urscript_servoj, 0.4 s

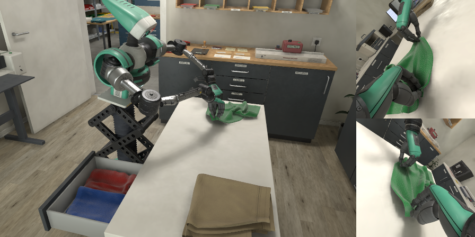R joints 78 27 -80 89 70 -49 -9, 551 47 830, 13 1 -99, 38 92 6, 2, tips 13 33 125, 22 50 125, 1 50 127, -12 47 121, -28 49 109. L joints 86 74 -98 109 88 -32 -17, 502 245 797, 7 0 -100, -68 73 -5, 0, tips 16 -36 124, 22 -53 124, 6 -49 126, -13 -47 122, -28 -49 109. Torso joints 207. Base. Camera 785 -1302 1520, -29 84 -47, 94 33 2
servoj([1.3678, 0.4732, -1.3887, 1.5593, 1.2283, -0.8609, -0.1588]) # right
rq_move(250) # right
set_thumb([0.013, 0.033, 0.125]) # right
set_index([0.022, 0.050, 0.125]) # right
set_middle([0.001, 0.050, 0.127]) # right
set_ring([-0.012, 0.047, 0.121]) # right
set_little([-0.028, 0.049, 0.109]) # right
servoj([1.5068, 1.2944, -1.7046, 1.9000, 1.5335, -0.5649, -0.2980]) # left
rq_move(254) # left
set_thumb([0.016, -0.036, 0.124]) # left
set_index([0.022, -0.053, 0.124]) # left
set_middle([0.006, -0.049, 0.126]) # left
set_ring([-0.013, -0.047, 0.122]) # left
set_little([-0.028, -0.049, 0.109]) # left
set_torso([0.207])
set_base([0.000, 0.000, 0.0000])

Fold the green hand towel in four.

servoj([1.3791, 0.4957, -1.3803, 1.6120, 1.1885, -0.8788, -0.0819]) # right
rq_move(255) # right
set_thumb([0.019, 0.070, 0.108]) # right
set_index([0.019, 0.033, 0.117]) # right
set_middle([0.005, 0.038, 0.120]) # right
set_ring([-0.012, 0.048, 0.121]) # right
set_little([-0.027, 0.049, 0.109]) # right
servoj([1.5158, 1.3145, -1.6983, 1.9361, 1.4878, -0.5754, -0.2343]) # left
rq_move(255) # left
set_thumb([0.019, -0.067, 0.109]) # left
set_index([0.020, -0.041, 0.119]) # left
set_middle([0.005, -0.038, 0.120]) # left
set_base([0.000, 0.000, 0.0002])
